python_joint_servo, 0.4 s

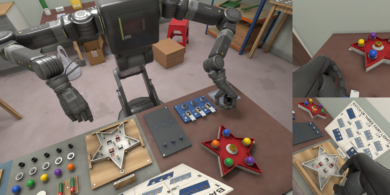R joints 78 88 -77 126 75 -54 23, 397 -328 952, 0 0 -100, 94 34 0, 17, tips 15 24 124, 15 69 125, 7 43 74, -10 40 66, -21 39 60. L joints 66 60 -89 110 22 -58 118, 525 265 821, 28 -32 -90, -81 -59 -4, 0, tips 18 -38 107, 19 -54 108, 6 -43 69, -10 -41 61, -21 -40 55. Torso joints 280. Base. Camera 817 -205 1420, -65 20 -74, 37 93 -8
right.servo_j([1.360, 1.538, -1.344, 2.207, 1.312, -0.941, 0.396])
right.gripper.move(0.017)
right.move_thumb(0.015, 0.024, 0.124)
right.move_index(0.015, 0.069, 0.125)
right.move_middle(0.007, 0.043, 0.074)
right.move_ring(-0.010, 0.040, 0.066)
right.move_little(-0.021, 0.039, 0.060)
left.servo_j([1.158, 1.042, -1.559, 1.914, 0.377, -1.011, 2.055])
left.gripper.move(0.000)
left.move_thumb(0.018, -0.038, 0.107)
left.move_index(0.019, -0.054, 0.108)
left.move_middle(0.006, -0.043, 0.069)
left.move_ring(-0.010, -0.041, 0.061)
left.move_little(-0.021, -0.040, 0.055)
torso.move(0.280)
base.move(0.000, 0.000, 0.000)

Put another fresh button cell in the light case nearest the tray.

right.move_thumb(0.015, 0.025, 0.124)
left.servo_j([1.156, 1.157, -1.625, 2.004, 0.279, -0.756, 1.926])
left.move_thumb(0.018, -0.042, 0.105)
left.move_index(0.019, -0.051, 0.107)
